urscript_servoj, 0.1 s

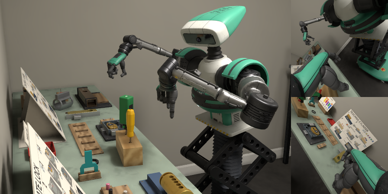R joints 109 115 -74 121 106 -75 -11, 365 -440 181, 1 -1 -100, 95 32 1, 30, tips 16 16 107, 16 78 108, 6 44 74, -10 41 66, -22 39 59. L joints 89 61 -60 118 129 -87 -54, 354 129 162, -4 -7 -100, 43 90 -8, 82, tips 15 2 124, 24 -95 125, 7 -96 125, -10 -40 66, -22 -39 60. Torso joints 200. Base. Camera 999 1297 577, -40 -88 -26, -91 42 -1
servoj([1.8942, 2.0019, -1.2963, 2.1051, 1.8523, -1.3071, -0.1990]) # right
rq_move(176) # right
set_thumb([0.016, 0.016, 0.107]) # right
set_index([0.016, 0.078, 0.108]) # right
set_middle([0.006, 0.044, 0.074]) # right
set_ring([-0.010, 0.041, 0.066]) # right
set_little([-0.022, 0.039, 0.059]) # right
servoj([1.5447, 1.0676, -1.0513, 2.0566, 2.2582, -1.5205, -0.9460]) # left
rq_move(36) # left
set_thumb([0.015, 0.002, 0.124]) # left
set_index([0.024, -0.095, 0.125]) # left
set_middle([0.007, -0.096, 0.125]) # left
set_ring([-0.010, -0.040, 0.066]) # left
set_little([-0.022, -0.039, 0.060]) # left
set_torso([0.200])
set_base([0.000, 0.000, 0.0000])

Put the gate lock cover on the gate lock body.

servoj([1.8933, 2.0020, -1.3010, 2.0967, 1.8547, -1.3053, -0.2079]) # right
rq_move(177) # right
set_thumb([0.016, 0.016, 0.106]) # right
set_ring([-0.010, 0.040, 0.065]) # right
set_little([-0.021, 0.039, 0.059]) # right
servoj([1.5480, 1.0584, -1.0537, 2.0550, 2.2540, -1.5195, -0.9383]) # left
rq_move(35) # left
set_middle([0.007, -0.096, 0.126]) # left
set_little([-0.021, -0.039, 0.060]) # left
set_base([0.000, 0.029, -0.0421])
